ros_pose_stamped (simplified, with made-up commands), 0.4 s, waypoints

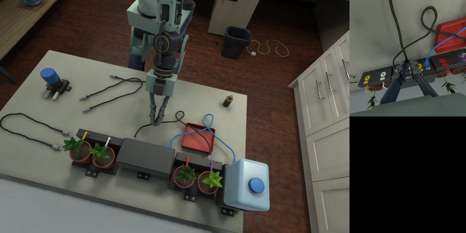R 524 241 96, 49 8 -87, -17 99 -1, 12. Base. Camera 790 371 703, -45 -10 -89, -37 93 8
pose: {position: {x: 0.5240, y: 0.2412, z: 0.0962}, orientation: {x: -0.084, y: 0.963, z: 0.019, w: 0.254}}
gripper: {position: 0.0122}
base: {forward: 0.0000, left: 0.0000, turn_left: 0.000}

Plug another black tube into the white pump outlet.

pose: {position: {x: 0.5566, y: 0.2591, z: 0.0605}, orientation: {x: -0.084, y: 0.962, z: 0.021, w: 0.258}}
gripper: {position: 0.0004}
